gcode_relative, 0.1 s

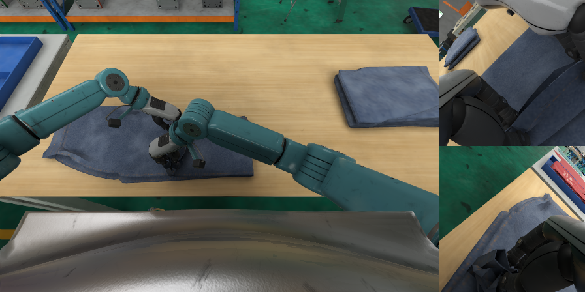R 326 149 57, 0 -1 -100, -1 100 -1, 1, tips 14 39 125, 22 55 125, 3 54 126. L 441 152 56, 0 -6 -100, -1 100 -6, 1, tips 16 -34 124, 20 -50 126, 4 -49 125. Base. Head 0 63. Camera 108 0 593, 45 0 -89, 0 -100 0

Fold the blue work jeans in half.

T1 G91 G1 X0.2 Y1.2 Z-5.1 A0.2 B0.1 C0.0 S0.0
T2 G91 G1 X-0.2 Y1.5 Z-5.6 A0.0 B0.0 C0.0 S0.0
